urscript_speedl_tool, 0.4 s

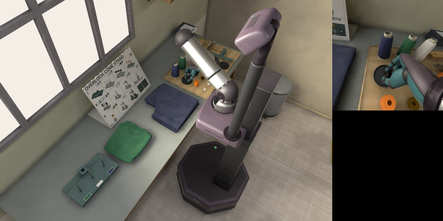R 156 1335 1300, -34 91 -23, -56 0 83, 8, tips 15 30 124, 16 62 126, 6 43 73, -10 40 65, -21 39 59. Base. Camera 1363, 1 79 61, 100 -1 0

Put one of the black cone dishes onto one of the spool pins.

speedl(in_tool([0.012, 0.001, -0.025, 0.00, 0.00, 0.00]), a=5)
rq_move(255)
set_thumb([0.000, 0.012, -0.005])
set_index([0.000, -0.011, -0.006])
set_middle([0.000, 0.000, -0.007])
set_ring([0.000, 0.000, -0.007])
set_little([0.002, 0.000, -0.008])
set_base([0.000, 0.000, 0.000])
